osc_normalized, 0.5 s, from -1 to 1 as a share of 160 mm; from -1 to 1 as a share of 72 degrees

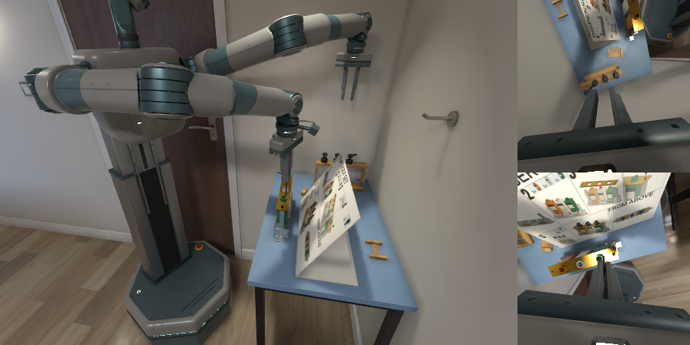R 558 194 1014, -4 10 -99, 3 -99 -10, 4. L 579 611 1218, 0 0 -100, -95 -30 0, 26. Base. Camera 944 -422 1431, -56 68 -48, 78 63 -1

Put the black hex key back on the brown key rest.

[-0.029, 0.270, 0.017, 0.207, -0.099, 0.613, 1.00, 0.002, -0.001, -0.001, 0.000, 0.000, 0.000, 0.60, 0.000, 0.000, 0.000]
